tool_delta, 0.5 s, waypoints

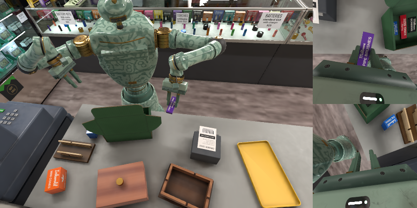R -439 551 602, 32 94 -12, -35 0 -94, 26. L 39 636 512, -14 93 -34, -94 -1 35, 30. Base. Camera 1601, -5 78 63, 100 6 0

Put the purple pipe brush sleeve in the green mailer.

R500500500500500500500 L608666551517500459498 B500500500
